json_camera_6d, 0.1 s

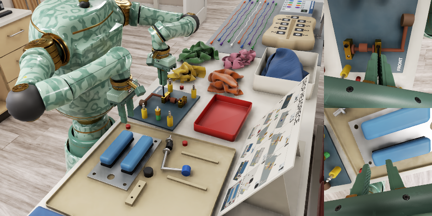R -118 28 1032, 6 82 57, -49 53 -70, 30. L 5 -107 1246, 6 81 58, -75 -35 56, 4. Base. Camera 737, -6 -82 -57
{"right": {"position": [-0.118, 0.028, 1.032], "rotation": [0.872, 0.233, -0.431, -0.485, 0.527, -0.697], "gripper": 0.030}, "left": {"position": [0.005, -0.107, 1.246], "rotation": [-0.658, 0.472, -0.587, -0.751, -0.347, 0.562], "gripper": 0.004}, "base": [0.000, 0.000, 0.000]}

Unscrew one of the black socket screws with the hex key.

{"right": {"position": [-0.118, 0.028, 1.032], "rotation": [0.872, 0.233, -0.431, -0.485, 0.528, -0.697], "gripper": 0.030}, "left": {"position": [0.004, -0.107, 1.246], "rotation": [-0.254, 0.576, -0.777, -0.966, -0.106, 0.237], "gripper": 0.000}, "base": [0.000, 0.000, 0.000]}
